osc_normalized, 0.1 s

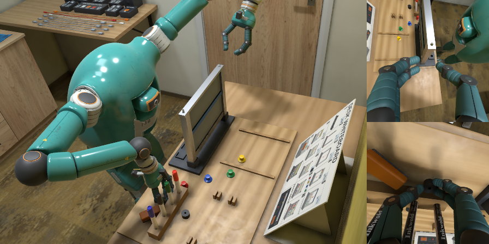R 382 -289 31, 18 5 -98, -26 97 0, 17, tips 0 -16 145, 12 17 146, -12 19 146. L 422 229 322, -20 -60 -77, -98 12 16, 32, tips 0 25 145, 12 -24 146, -12 -24 146. Base. Camera 901 -824 980, -45 61 -65, 86 48 -14

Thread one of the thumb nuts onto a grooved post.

[0.000, 0.000, 0.003, 0.000, 0.000, 0.000, 0.96, 0.000, 0.000, 0.000, 0.000, 0.000, 0.000, 0.000, 0.000, 0.000, 0.000, 0.000, 0.000, 0.000, 0.000, 0.000, 0.50, 0.000, 0.000, 0.000, 0.000, 0.000, 0.000, 0.000, 0.000, 0.000, 0.000, 0.000, 0.000]
